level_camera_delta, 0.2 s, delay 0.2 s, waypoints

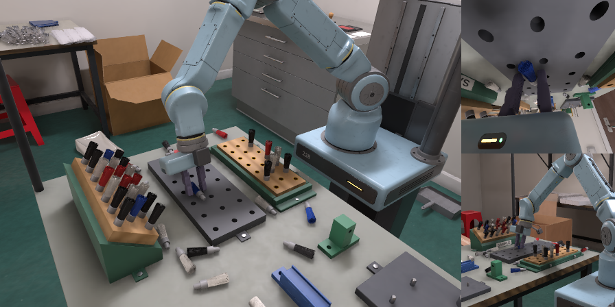R -54 469 606, 18 95 -25, 80 1 59, 25. Base. Camera 1307, 2 53 85, 100 -3 0

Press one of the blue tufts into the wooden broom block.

R500504500500501500475 B500500500
